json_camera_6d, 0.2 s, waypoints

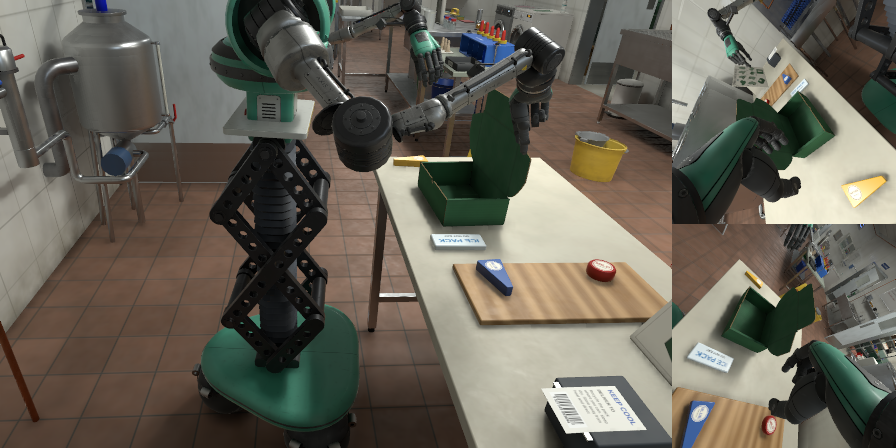R 379 -167 976, 18 88 45, 19 -48 86, 28, tips 15 17 124, 15 77 125, 7 43 74, -10 40 66, -22 40 59. L 267 -442 1456, 21 84 51, -15 -49 86, 52, tips 15 -13 124, 21 -80 125, 4 -80 125, -12 -81 121, -27 -82 110. Base. Camera 1402, 3 -87 -49
{"right": {"position": [0.379, -0.167, 0.976], "rotation": [-0.965, 0.073, 0.251, 0.187, -0.478, 0.858], "gripper": 0.028, "thumb": [0.015, 0.017, 0.124], "index": [0.015, 0.077, 0.125], "middle": [0.007, 0.043, 0.074], "ring": [-0.010, 0.040, 0.066], "little": [-0.022, 0.040, 0.059]}, "left": {"position": [0.267, -0.442, 1.456], "rotation": [-0.968, 0.252, -0.022, -0.147, -0.489, 0.860], "gripper": 0.052, "thumb": [0.015, -0.013, 0.124], "index": [0.021, -0.080, 0.125], "middle": [0.004, -0.080, 0.125], "ring": [-0.012, -0.081, 0.121], "little": [-0.027, -0.082, 0.110]}, "base": [0.000, 0.000, 0.000]}

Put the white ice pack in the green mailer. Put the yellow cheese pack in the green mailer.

{"right": {"position": [0.359, -0.171, 0.977], "rotation": [-0.989, 0.087, 0.118, 0.061, -0.486, 0.872], "gripper": 0.028, "thumb": [0.015, 0.017, 0.124], "index": [0.015, 0.077, 0.125], "middle": [0.006, 0.043, 0.074], "ring": [-0.010, 0.040, 0.066], "little": [-0.021, 0.040, 0.059]}, "left": {"position": [0.267, -0.442, 1.456], "rotation": [-0.968, 0.252, -0.022, -0.147, -0.489, 0.860], "gripper": 0.052, "thumb": [0.016, -0.013, 0.124], "index": [0.021, -0.080, 0.125], "middle": [0.004, -0.080, 0.125], "ring": [-0.012, -0.081, 0.121], "little": [-0.027, -0.082, 0.110]}, "base": [0.000, 0.000, 0.000]}
